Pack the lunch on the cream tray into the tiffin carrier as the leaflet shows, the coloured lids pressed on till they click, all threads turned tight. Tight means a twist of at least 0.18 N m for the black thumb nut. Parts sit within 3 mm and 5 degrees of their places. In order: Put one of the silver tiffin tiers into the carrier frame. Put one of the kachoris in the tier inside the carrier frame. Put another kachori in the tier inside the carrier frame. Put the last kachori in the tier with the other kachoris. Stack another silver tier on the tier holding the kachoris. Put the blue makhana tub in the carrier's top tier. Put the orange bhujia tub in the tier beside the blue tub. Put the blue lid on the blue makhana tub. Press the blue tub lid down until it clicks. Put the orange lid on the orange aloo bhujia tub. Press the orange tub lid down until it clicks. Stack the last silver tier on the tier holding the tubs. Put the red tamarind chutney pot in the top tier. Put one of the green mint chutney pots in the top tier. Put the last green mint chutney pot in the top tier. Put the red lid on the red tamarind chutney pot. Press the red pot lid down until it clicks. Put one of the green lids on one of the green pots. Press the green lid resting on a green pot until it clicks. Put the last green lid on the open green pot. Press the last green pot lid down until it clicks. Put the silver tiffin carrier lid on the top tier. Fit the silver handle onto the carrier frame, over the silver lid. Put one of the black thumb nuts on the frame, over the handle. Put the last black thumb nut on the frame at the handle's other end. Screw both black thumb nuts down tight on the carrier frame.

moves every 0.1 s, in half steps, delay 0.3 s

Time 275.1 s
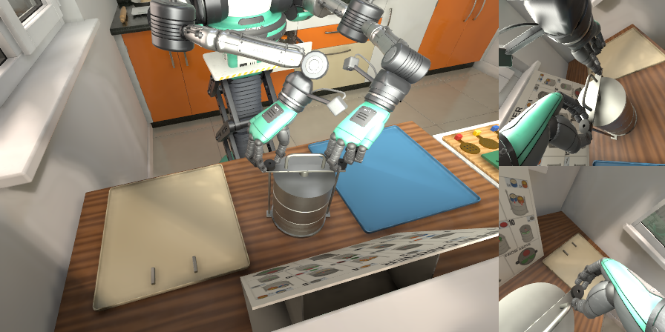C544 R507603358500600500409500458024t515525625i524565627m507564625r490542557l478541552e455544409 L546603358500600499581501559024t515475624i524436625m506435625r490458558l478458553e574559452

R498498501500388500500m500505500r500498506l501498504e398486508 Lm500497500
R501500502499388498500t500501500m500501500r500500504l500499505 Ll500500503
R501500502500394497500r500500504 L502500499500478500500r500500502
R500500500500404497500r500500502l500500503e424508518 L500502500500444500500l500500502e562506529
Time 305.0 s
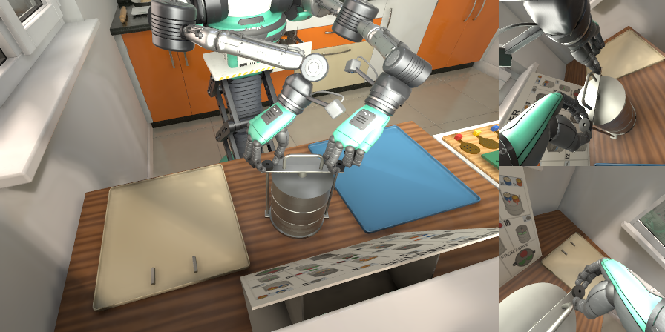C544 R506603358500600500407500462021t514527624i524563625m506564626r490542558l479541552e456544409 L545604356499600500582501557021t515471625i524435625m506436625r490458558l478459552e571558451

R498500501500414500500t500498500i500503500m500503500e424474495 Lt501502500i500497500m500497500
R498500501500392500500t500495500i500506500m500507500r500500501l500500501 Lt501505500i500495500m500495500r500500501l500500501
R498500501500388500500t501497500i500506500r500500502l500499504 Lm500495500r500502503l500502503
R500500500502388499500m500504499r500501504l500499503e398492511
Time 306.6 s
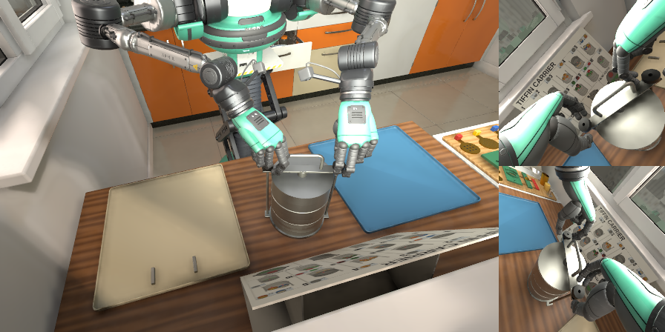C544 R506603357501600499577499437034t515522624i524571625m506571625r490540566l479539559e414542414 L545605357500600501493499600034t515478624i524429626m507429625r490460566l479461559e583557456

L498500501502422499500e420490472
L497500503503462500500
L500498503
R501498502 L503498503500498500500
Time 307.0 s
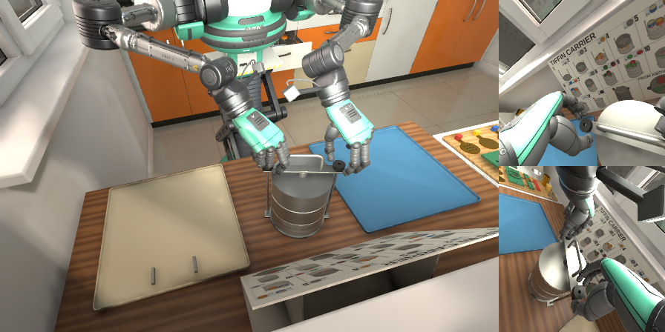C544 R506603357501600500578499437034t515522624i524571625m506571625r490540566l479539559e414543414 L545605357499600500429499570034t515478624i524429626m507429625r490460566l479461559e568555450

hold
L500500500
Rt500501500i499499500 Li500501500m500501500
R498500501500502500500t500505500i499495500m500496500 L497500500500502500500t500496501i500506500m500505500
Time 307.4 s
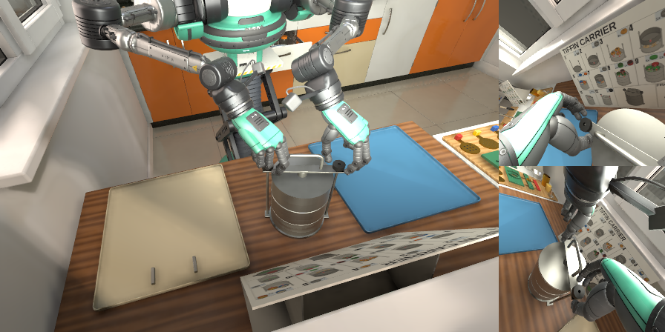C544 R506603357501600500577499437034t515522624i524571625m506571625r490540566l479539559e414543414 L545605357499600501422499563034t515478624i524429626m507429625r490460566l479461559e566555449

R498500501500504500500 L499500498500504500500
Rt500505500i500495500m500496500 L499498498t500496500i500506500m500505500
Rt500505500i500495500m500496500 L499498498t500494500i500506500m500505500
Rt500505500i500495500m500496500 Lt500494500i500506500m500505500
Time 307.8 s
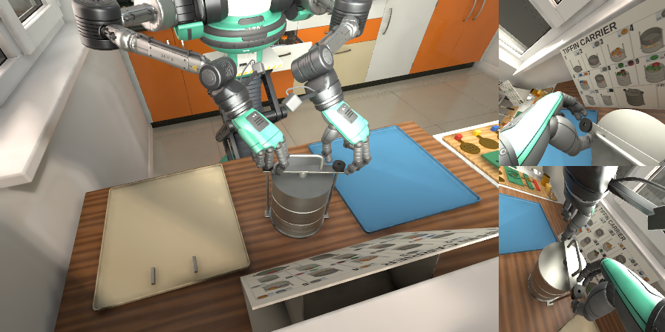C544 R506604357501600500577499436030t515524624i523569625m506569625r490540566l479539559e414542414 L545605357499600501423499564030t515477624i524432626m507431625r490460566l479461559e566555449

Rt500499500i500499500m500496500 Lt500498500i500501500m500506500
Rm500495500 Lt500495499i499503499m500503499
Rt501507498i500496499m500498499 L498500501500502500500t501488496i499507497m499505497r500500498l500500498
Rt501515496i499492498m500496498r500500498l500501498 L498500501500526500500t501483495i499509497m499507496r500500497
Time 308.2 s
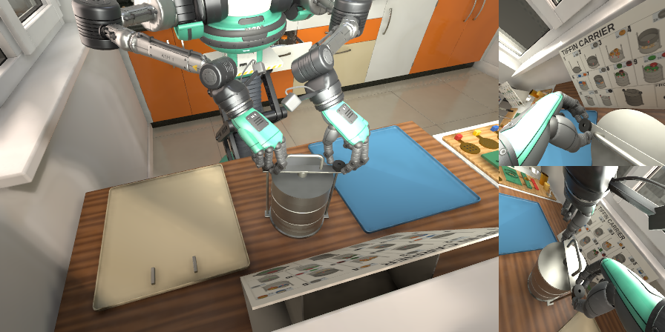C544 R506603357501600500576499435022t515527625i524565626m506565625r490540566l479539559e414542414 L545605356499600501424499564022t515473625i524437626m507436626r490460566l479461559e566555449

Rt501516496i499492498m500495497r500500497l501500497 L500500500500566500500t501487496i499507498m500506497l501500497
L500498500500592500500t501487496r500500497e583506533
R500498500i499492498r500500497l501500498 L501498502500600500500r500500497l501499498
Rr500500497l500500498 L498498501500602500500t501485496i499508498m499507498l500500498
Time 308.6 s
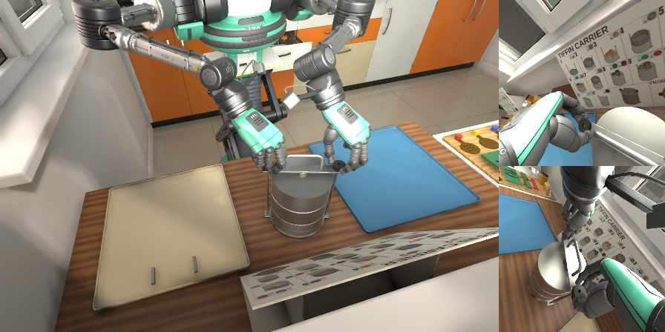C544 R506604357501600500576499435020t515529624i524564626m506563625r490540565l479540558e414542414 L545605356500600501439499580020t515472624i524438625m506437625r490460563l479461557e572556451

Rl500500498 L498498501500602500500t501483495i498509497m499508497r500500497l500500498
R498498501500522500500t501515496i498492497r500500497l500500498 L498496501498596501500t501482495i498510497l500500498
R498498501498554501500i498491497m499494498r500500497l500501498 L500496500498586501500r500499497l500499498
R500498500498576501500t502515496l500501498 L500496500498578501500t500482495l500499498
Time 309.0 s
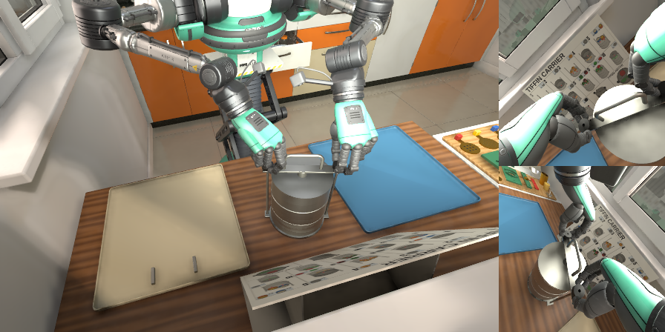C544 R506604357501600500576499435020t515529624i524564626m507563625r490540561l479539555e414543414 L545605357501600501508499600020t516472624i524438626m506437625r490460561l479460555e584558457

R500498500500580500500t503516495i498490497r500501498l500501498 L501496502498572501500r500499498l500499498
R500496500500578500500t504518495m500493497l500501498 L500496500500568500500
R500496500500576500500t504519494i498489497r500501498 L500496500500566500500
R498498501500586500500r499501499l500501499e571488483 L498496501500546500500t498483494r500499499l500499499
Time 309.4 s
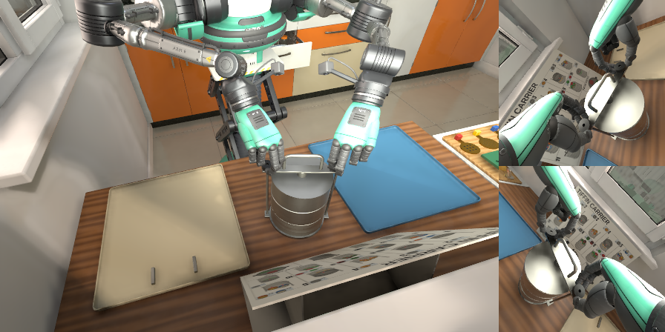C544 R505604357500600500539500408019t514529624i524564625m506563625r491540558l479540553e418540413 L545604356500600500561501579020t517471624i523437626m506437625r490459558l478459552e581562456

R500496503500600500500r499501499
R501496502501610502500
R503496503501614502500e608512490 Lt496482494i499511496r500498499
R503496503500614500500r500502499
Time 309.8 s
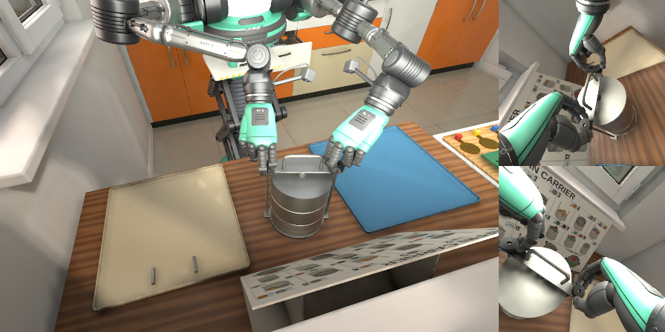C544 R505604357500600500477500403019t514529624i524564626m506562624r490541557l478541551e431538409 L545604356499600500583501556020t518472624i523437626m506438625r490459557l478458551e569558450

R501496504500610500500e599522504 L500496503500502500500
R501496504503576500500
R501496504503534500500
Rt506517495i498490497m500494498 Lt495483495
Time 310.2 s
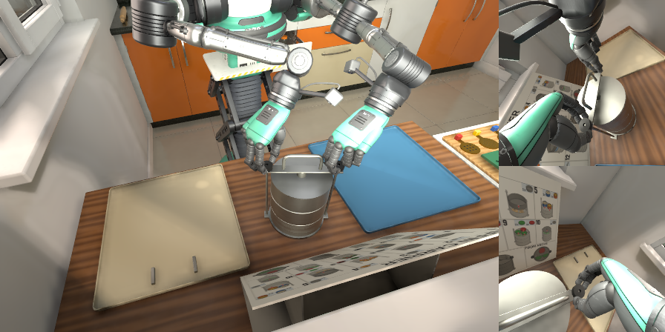C544 R505604358500600500413500450019t513529624i524563626m506563624r490543556l478542551e452542409 L545604356499600500583501556019t517472624i524436626m506438625r490457556l478458551e569559450

Rt506514496i499491497m500495498
Rt506516496
Rt506518495i498489497m499494498
Rt506519494i498489496m499493497
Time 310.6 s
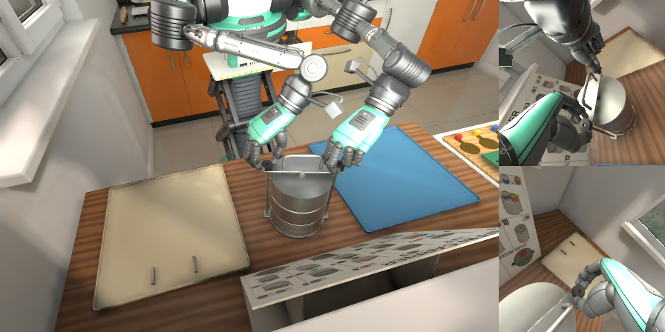C544 R505604358500600501407500463019t513529624i524564626m506563625r490543556l478542551e457544409 L545604356499600500583501556020t516472624i524437626m506438625r490457556l478458551e569558450

R501492502
hold
hold
Rt505517495m500494498 Li499510497m500506497
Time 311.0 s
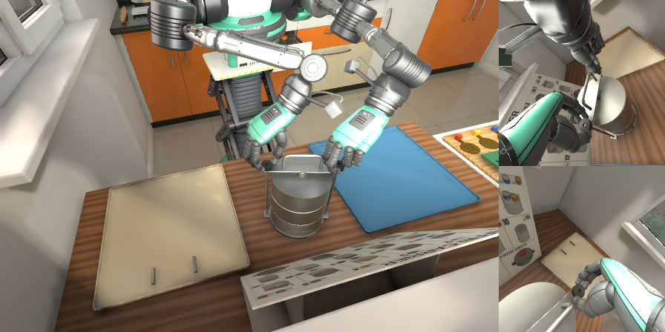C544 R506603358500600501407501463019t514529624i524564625m505563625r490543556l478542551e457543409 L545604356499600500583501556019t515472624i524437625m506438625r490457556l478458551e569558450

R500492503499498498500t503508498i499495499m500497499 L500494503500498500500t498492498i499505499m500503499
R498494501499496498500t500499500i500501500m500501500 Lt500501500i500499500m500499500
L498496504499498498500
R498496501498494501500t500499500i500502500m500502500 L497496503499494498500t500502500i500499500m500498500
R500498503500468500500t500498500i500502500m500502500 L501498502500470500500t500502500i500498500m500498500
R498500501500438500500t500497500i500503500m500503500 L501500502501444502500t500503500i500497500m500497500e569512531
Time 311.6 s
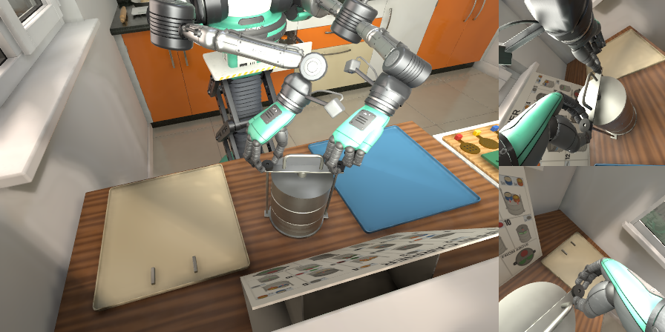C544 R506603358501600501408501461022t514528624i525565626m505564625r490543556l478542551e456543409 L545604356499600500582501557022t515473624i524435626m506437625r490457556l478458551e570559451

R498498501500420500500t501495500i500505500m500506500r500499502l500499501e426476498 L500500503498428501500t501505500i500494500m500493500r500501502l500500502
R498498501500414500500i499504500r500498506l501498505 L498500501498422501500t500503500r500502506l501502505
R498498501500436500500r500499504l500499504 L498496501498442501500r500502504l501503505
R497502503500472500500m501501500r500499503l500499503 L498500501500474503500r500502507l500501504
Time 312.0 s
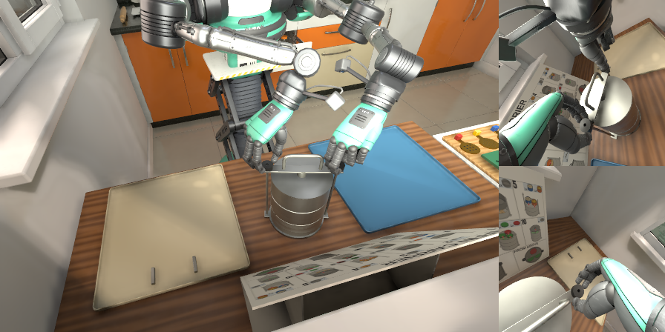C544 R505603358500600500423500436027t514526624i525568626m506567625r490543556l478542551e446540408 L545604356500600500564500577027t515476624i524433626m506434625r490457556l478458551e581560456

R500500500r500498504l501498503 Lm501500500l500500502
Rl501498503 Lr500501505l500500502
hold
R500498503500500500500r500500502 Ll500500502
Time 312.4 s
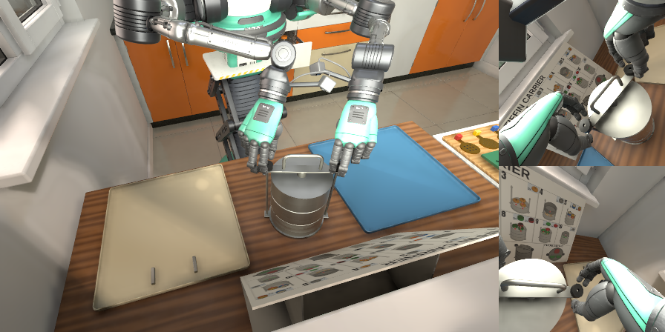C544 R505603358500600500452500412034t515523624i524571626m506571625r490541561l478540555e438539409 L544604357499600499535501593034t515478624i524429626m506429625r490460562l478460556e585559458

Rl500501501
L498496501l501500501
Rr500501501l500501501 Ll501501501
L501498502
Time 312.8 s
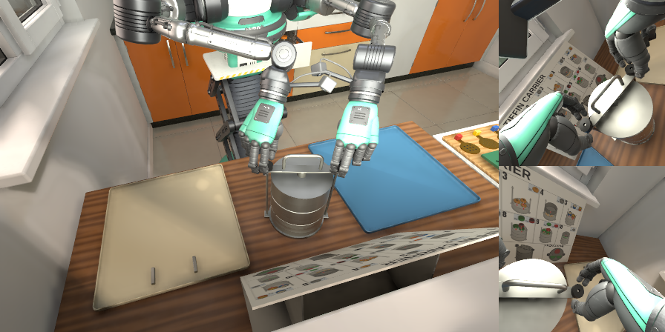C544 R505603358500600500452500412034t515523624i524571626m506571625r490539565l479538558e438539409 L545604357499600499536501593034t515478624i524429626m507429625r490460566l478460558e585559458

hold
hold
R500502497500502500500t500504500i500495500m500496500 L498500501502502499500t500496500i500505500m500504500
R500504497497504500500t500505500i500494500m500495500 L498500501500504497500t500495500i500506500m500505500
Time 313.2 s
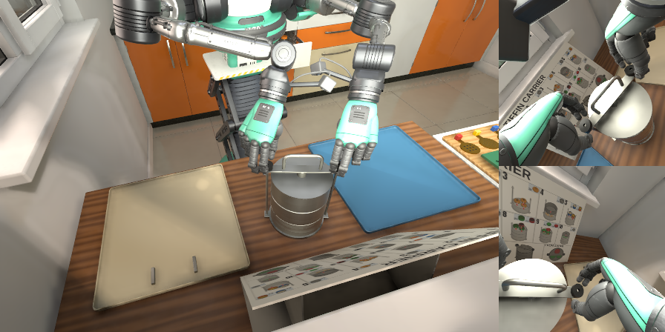C544 R505603358500600500452500412034t515523624i524571626m506571625r490540566l479539559e438539409 L545604357499600499536501593034t515478624i524429626m507429625r490460566l479461559e585559458

R500504497t500505500i500494500 Lt500495500i500507500m500505500
Rt500505500i500493500m500495500 Lt500495500i500507500m500505500
Rt500499500i500494500m500495500 Lt500496500i500502500m499500500
Rt501499500i500493500m500495500 L500500500t500496500i500501499
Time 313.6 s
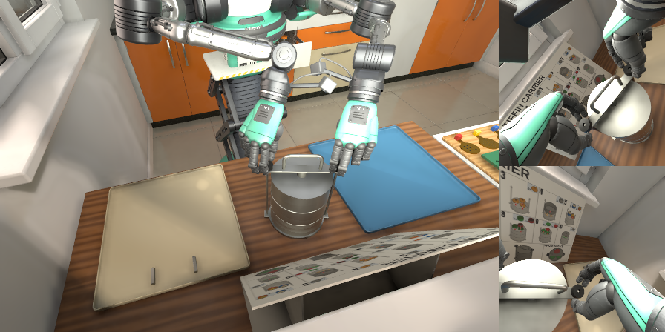C544 R505603358500600499450500413026t515526624i524567626m506567625r490540566l479539559e439539409 L545604357500600500537500593027t515475624i524433626m507432625r490460566l479461559e585559458

Ri500499499m500495500 Lt500497499i499505498m500503499
R501500502500504500500t501507498i499496498m500499499 L500500500500504500500t501490498i499509498m500507498r500499498l500500498
R501500502500522500500t501515496i499493497m500497498r500500498l500500498 L501500502500522500500t502484495i498512497m500510497r500500497
R501498502502542499500t501520495i498490497m499495497r500500497l501500497e540502498 L501500502500542500500t502482494i498512497l501500497
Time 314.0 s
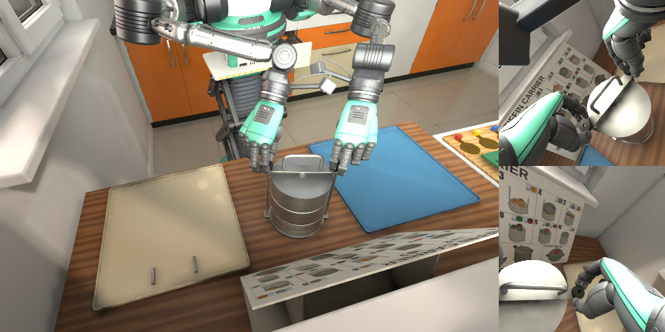C544 R505603357500600499450499413023t515525625i524562627m507563625r490540566l479539559e439539409 L545604357500600500537500593023t515472625i524435626m506433626r490460566l479461559e585559458

R501498502500554500500t502515497i499492498m499495498 L500500503500554500500t501481494i498512497m500509497r500500497
R501498502500552500500t504514497r500500497l501501497 L500498503500552500500t499482494i498513496r500500497l501499497
R500498503500532500500i499492498m500494498r500500497 L500498503500534500500
R500498503500512500500t506513497l500500498 Lt496483495r500500497l500500498
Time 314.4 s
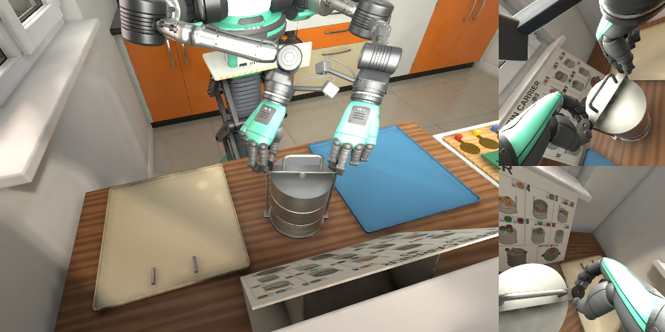C544 R505604357501600500433500425020t512528624i524562626m506563625r490540564l479539557e446540408 L545604357500600499555501583019t518470624i524437626m506436625r491460563l479461557e582561456

Rt506514496i498491497m500493497r500500497l500500498 Lt495483494l500500498
Rt506516496i498490497m500492497l500500498 Li498512496r499500497l500500498
Rt506518495r500501497l500501498
Rt506519494i498489496m499491496l500501498
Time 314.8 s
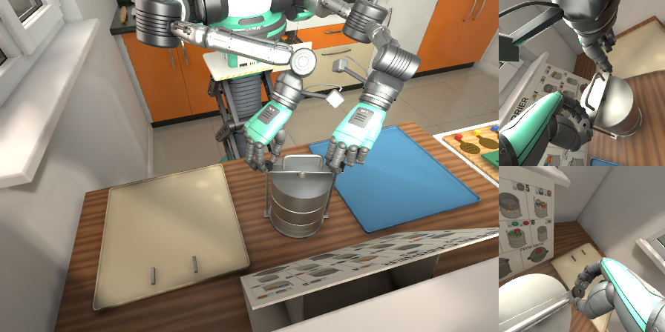C544 R505603358500600500420500440020t512528624i525562626m506563625r490540561l479540554e450541408 L545604357500600499570501571018t519470624i524437626m506437625r491460560l479460554e579561454

R500500500t507519494 Lt494483494r500499499l500499499
Rr499501498l500501499
R500500500
Lt493483494r500499499l500499499
Rr500502499
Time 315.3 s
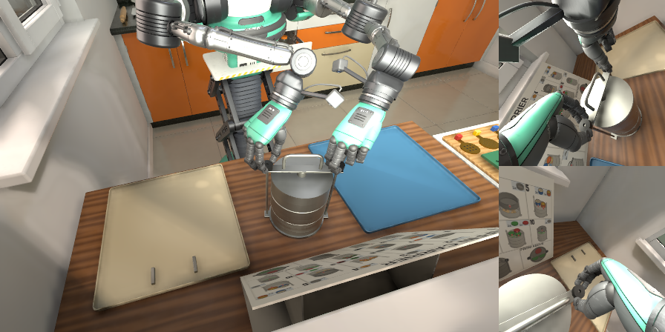C544 R505604358500600500420500440019t512528624i525561626m506563625r490541557l478541552e449541408 L545604357500600499570501571018t519470624i524437626m506437625r490460558l479460552e579561455

hold
R500500500500508500500 L501498502500508500500r500499499
R500500500500524500500 L501498502502522499500
R501500502500534500500t508520495m500492497 L500498500502534499500
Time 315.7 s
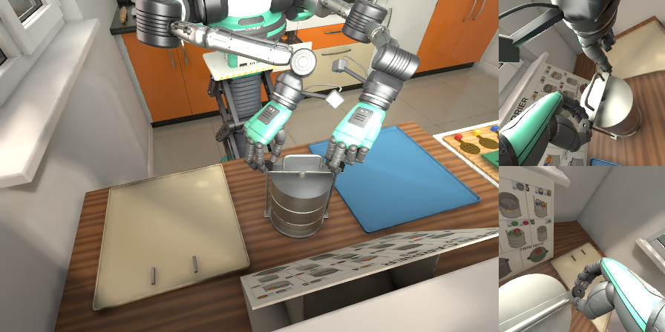C544 R505604358500600499420500440019t513528624i525561625m506563625r490542556l478542551e449542408 L545604357500600499570501571018t517470624i524438626m506436625r490459557l478458551e579561455

R501500502500538500500 L500498500500538500500t493483495i499511497r499498499
R501500502500530500500 L500498503500530500500
R500500500 L500498503500516500500
hold
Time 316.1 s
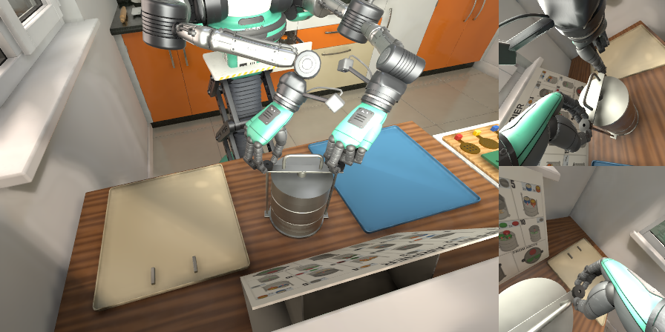C544 R506604358500600500411500454019t513528624i525561625m506563625r490543556l478542551e455544409 L545604357500600500581500558018t517470624i524438626m506436625r490458556l478458551e570558451

hold
Rt509520494 Lt492483494
hold
hold
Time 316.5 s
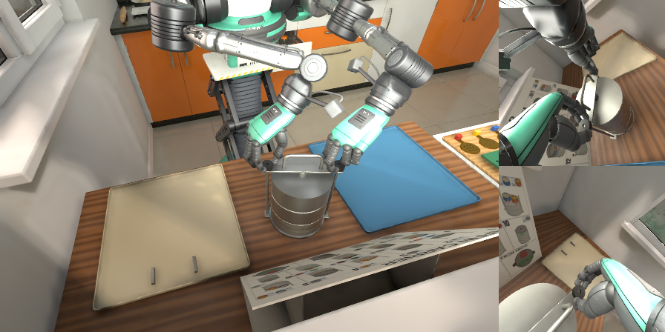C544 R506604358500600500407500463019t513528624i525561625m506563625r490543556l478542551e456544409 L545604357499600499587501550018t517470624i525438626m506436625r490457556l478458551e566557449

L501500502
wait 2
R500500500500498500500t503510497i498495498m500495498 L501500502500500500500t495491497i499505498m500504498
Rt499500500i500501500m500500501 L501500502500498500500t500501500i500501500m500501500
R498498501500498500500t499499500m500501500 L503500500500498500500i500499500m500499500
R498498504500492500500t500499500i501502500m500502500e492490499 L502500499t500502500i500498500m500498500
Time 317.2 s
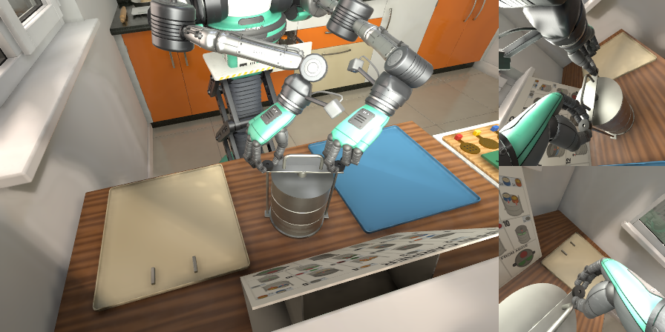C544 R506604358500600500407500463019t516528624i525561625m507563625r490543556l478542551e456544409 L545604357499600500586501551018t517470624i525438626m506436625r490457556l478458551e566557449

R500498503500462500500t500499500i500502500m500503500e465480498 Lt499502500i500498500m500498500
R498498501500430500500t500498500i500503500m500503500 Lt499503500i500498500m500497500
R498500501500412500500t499494500i500509500m500506500r500498504l500499501 Lt498507500i499491499m500493500r500502504l500501503
R498498501500414500500t500495500i499508500r500499503l501498505e422480502 Lt498505500i499491499m500495500
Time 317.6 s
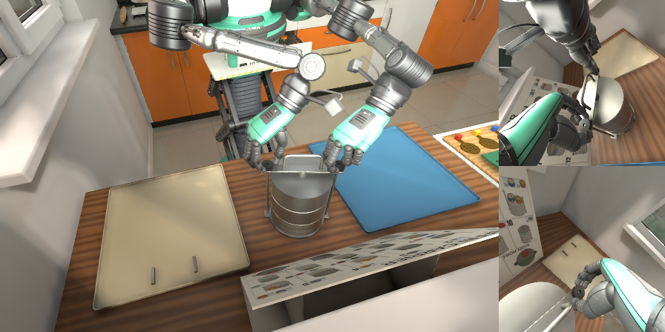C544 R506603358500600500412500452024t516525625i525563625m507565625r490543556l478542551e453542409 L545604356499600500586501552023t518473624i525436626m506434625r490457556l478458551e566557449

R498498501500446500500t500498500i499506500r500498507l500499504 L500498500i499494499r500502507l501502506
R501500502500480500500t500501500i499501500r500500504l500499503 Lt499500500r500500504l500501503
R503500500r500500504l500500502 Li500501500r500500504l500500503
Rr500500502 Ll500500502
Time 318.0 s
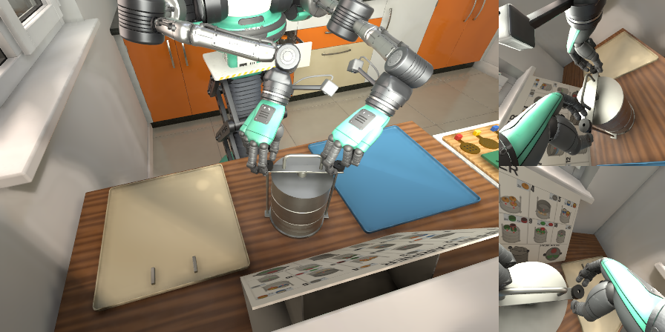C544 R505603358500600500451500413036t515521625i524572625m507571625r490542560l478540555e439539409 L545604357500600500586501551035t516478624i524427625m506428626r490459560l478460554e566557449

Rr500500502l501500502 Li500501500r500500502
Rr500500502 L500500500500496500500r500500502
Rr500500502l500500502 L500500500500478500500l501500501
Rr500499501l500500502 L501500502500460500500r500501501
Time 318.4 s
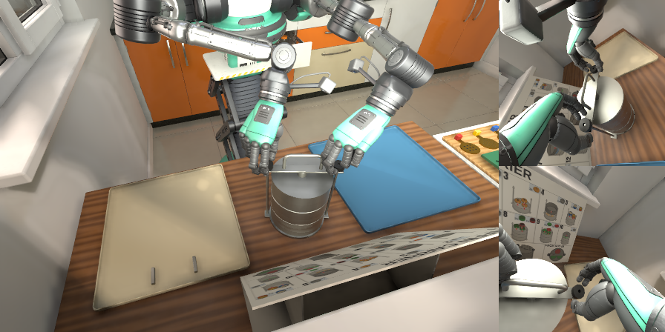C544 R505603358500600500452500412034t515522625i524571625m507571625r490541564l478540557e438539409 L545604356499600500586501551034t515478624i524428625m506428626r490459564l478460558e566557449

Rr500499501 L501498502500452500500r500501501e569512531
L501500502500442500500l500501501
L498498501498426501500
L496498501498430501500
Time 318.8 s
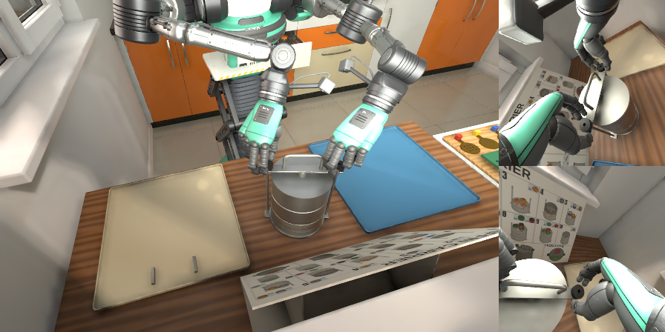C544 R505604358500600500452500412034t515522625i524571625m507571625r490541566l478540559e438539409 L545604356500600500571500570034t515478624i524428625m506428626r490459565l479460559e578560454

L497498500498460501500
Ll501500500
hold
hold
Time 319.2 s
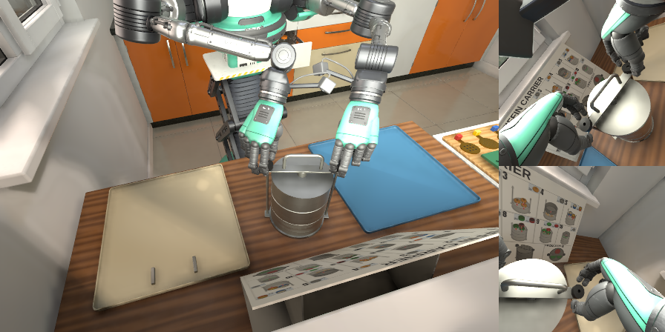C544 R505603358500600500452500413034t515522625i524571625m507571625r490540566l478540559e438539409 L545604357500600499536501593034t515478624i524428625m506428626r490460566l478461560e585559458

hold
R500498503498502501500t500503500i500498500m500498500 L497498503501502502500t500498500i500502500m500503500
R501498502497504500500t500506500i500495500m500495500 L497498503500504503500t500495500i500505500m500505500
Rt500506500i500495500 Lm500505500
R500500500t500506500i500495500m500495500 Lt500495500i500505500m500506500
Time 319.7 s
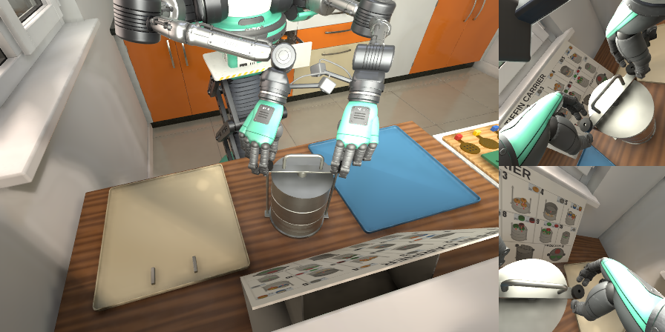C544 R505603358500600500451500413034t515522625i524571625m507571625r490540566l478540559e439539409 L545604356500600499535501594034t515478624i524428625m506428626r490460566l479461560e585559458

Rt500505500i500495500m500495500 Lt500495500i500505500m500506500
Rt500500499i500495500m500495500 Li500505500m500506500
Rt500502500i500499500m500499500 Lt500501500i500502500m500500499
Rt500509498i499497499m499497499r500500499 L500500500502504499500t500493498i499502499m500504498l500500499
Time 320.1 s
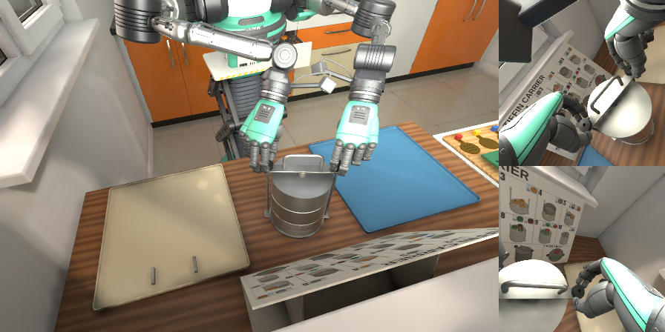C544 R506603358500600498450499413023t515528625i524565625m507566625r490540566l478540559e439539409 L545604357499600499537501593024t515473625i524434625m506435626r490460566l479461560e585559458

R501500502500502500500t501518495i499495498m499495497r500500497l501500498 L500500503502522499500t501485495i499505498m500507496r500500497l500500498
Rt502522493i498492497m499492496 L500500503500542500500t502479493i499508497m500510496l501500497
Ri499491497m500491496r500500497l501500497 L498498501500554500500t501481494r500500497
Rm500490496r500500497 L498498501500552500500t500483495i499510497r500500497l501499497
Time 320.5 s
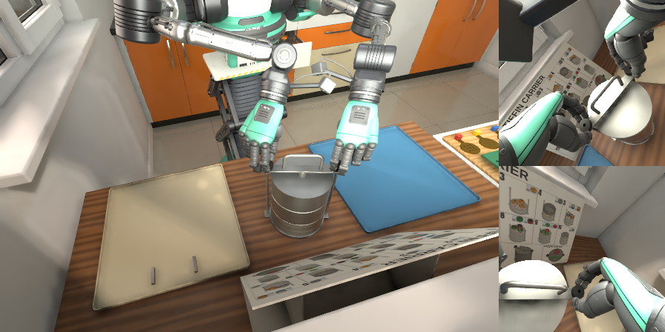C544 R506603358500600498450499413021t515528625i524564626m506564626r490540565l478540559e439539409 L545604357499600500539500592022t515472625i524435625m506436625r490460566l479461559e584560458

Rl500500498 L497498503500534500500t497483495m500508497
Rr500500497l500500498 Lr500500497l500500498
Rl500500498 Lt494483495m500506498r500499497l500500498
hold
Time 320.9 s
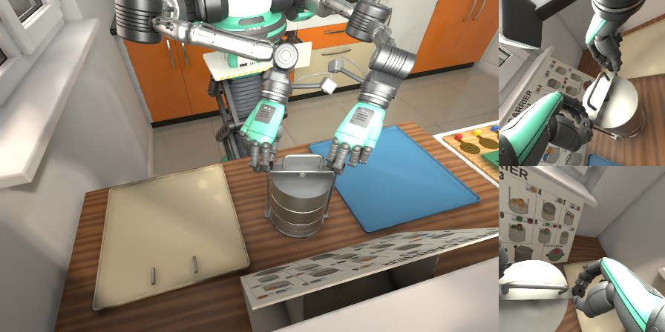C544 R506604358500600499449499414019t515530624i524563625m506564625r490540562l479540556e439539409 L545604357499600500568501573018t520470624i524434625m506438625r490460562l479461556e579561455

Rr500501497l500501498 L496498501500504500500t493484494r500499497l500499498
L497498500500516500500
L498498501500530500500t492484494r500499498l500499498
Rr499501499l500501498 L498498501500536500500
